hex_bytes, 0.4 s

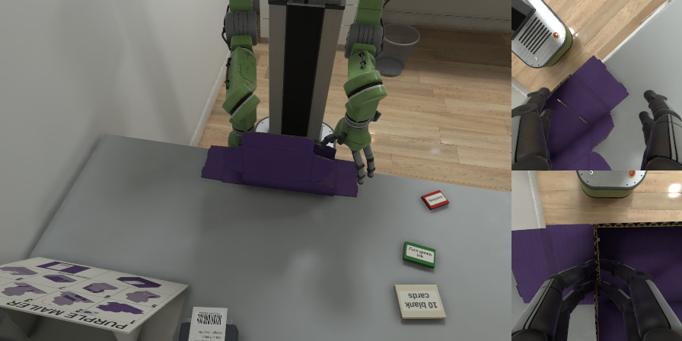R -55 827 601, 0 100 -1, 99 0 -17, 0, tips 19 -4 145, 18 9 145, -18 6 146, -18 -8 146. L 228 758 561, 2 100 -1, 57 -2 -82, 126, tips 18 77 145, 18 -76 145, -18 -76 146, -18 76 146. Base. Camera 1643, -3 82 57, 100 3 0

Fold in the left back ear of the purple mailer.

8008047FF800800800FF8800800800800800800800800800800800800959A578477DE8134540008008237E98007E67EA8007DA7E78008257EB800800800
